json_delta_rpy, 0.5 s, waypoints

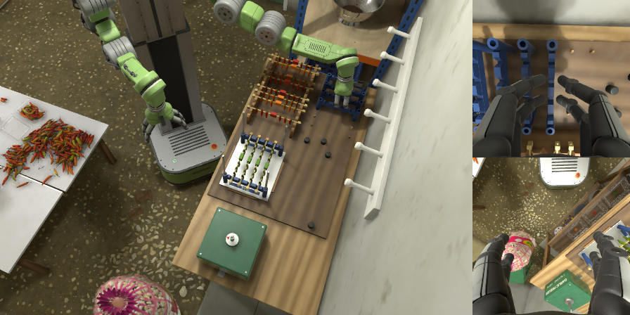R 441 -126 255, 0 0 -100, 0 100 0, 126, tips 18 -74 147, 18 74 147, -18 74 147, -18 -74 147. L 507 626 107, 14 15 -98, 72 -70 0, 18, tips 18 17 147, 18 -17 147, -18 -16 146, -18 16 146. Base. Camera 1180 -143 1373, -42 17 -89, 38 92 -1

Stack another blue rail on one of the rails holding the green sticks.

{"right": {"position": {"x": 0.2, "y": 0.0, "z": 0.0}, "rotation": {"roll": 0.0, "pitch": -0.1, "yaw": 0.0}}, "left": {"position": {"x": 0.2, "y": 0.5, "z": -35.5}, "rotation": {"roll": 0.1, "pitch": 0.0, "yaw": 0.0}, "index": {"index_x": 0.0, "index_y": 0.5, "index_z": -0.5}, "middle": {"middle_x": 0.0, "middle_y": 0.0, "middle_z": -0.1}, "ring": {"ring_x": 0.0, "ring_y": -0.3, "ring_z": -0.2}}, "base": {"forward": 0.0, "left": -0.2, "turn_left": 0.0}}
